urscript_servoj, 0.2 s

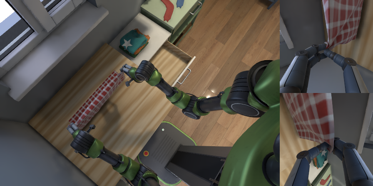R joints -10 5 119 -2 -109 9, 591 -155 985, 81 1 -59, 59 -1 81, 0, tips 0 -2 141, 12 5 145, -12 5 144. L joints 5 5 119 -6 -110 -15, 593 269 985, 79 0 -61, -60 18 -78, 0, tips 0 2 140, 12 -9 145, -12 -2 143. Torso joints 646. Base. Camera 285 133 1918, 15 -24 -96, -79 -61 3
servoj([-0.1707, 0.0815, 2.0741, -0.0338, -1.9108, 0.1547]) # right
rq_move(255) # right
set_thumb([0.000, -0.002, 0.141]) # right
set_index([0.012, 0.005, 0.145]) # right
set_middle([-0.012, 0.005, 0.144]) # right
servoj([0.0922, 0.0926, 2.0710, -0.1038, -1.9267, -0.2622]) # left
rq_move(255) # left
set_thumb([0.000, 0.002, 0.140]) # left
set_index([0.012, -0.009, 0.145]) # left
set_middle([-0.012, -0.002, 0.143]) # left
set_torso([0.646])
set_base([0.000, 0.000, 0.0000])

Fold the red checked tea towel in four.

servoj([-0.1791, 0.0282, 2.0941, -0.0327, -1.9229, 0.1636]) # right
set_thumb([0.000, 0.013, 0.132]) # right
set_index([0.012, -0.009, 0.137]) # right
set_middle([-0.012, -0.010, 0.137]) # right
servoj([0.0973, 0.0362, 2.0944, -0.1025, -1.9386, -0.2678]) # left
set_thumb([0.000, -0.012, 0.132]) # left
set_index([0.012, 0.008, 0.137]) # left
set_middle([-0.012, 0.007, 0.138]) # left
